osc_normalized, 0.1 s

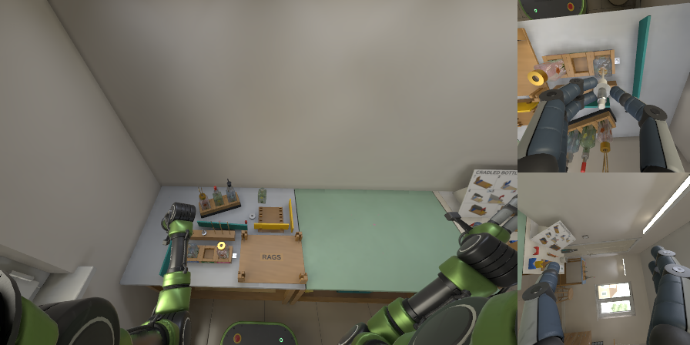R 393 -624 619, 61 -79 4, -2 3 100, 126, tips 0 -75 146, 12 74 147, -12 74 147. L 472 354 229, -1 0 -100, 17 99 0, 17, tips 0 17 145, 12 -17 146, -12 -17 146. Base. Camera 111 2 1079, 66 2 -75, 3 -100 0

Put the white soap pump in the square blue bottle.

[0.000, 0.000, 0.000, 0.000, 0.000, 0.000, -1.00, 0.000, 0.000, 0.000, 0.000, 0.000, 0.000, 0.000, 0.000, 0.000, 0.002, 0.001, -0.078, 0.000, 0.000, 0.000, 0.96, 0.000, 0.000, 0.000, 0.000, 0.000, 0.000, 0.000, 0.000, 0.000, 0.000, 0.000, 0.000]
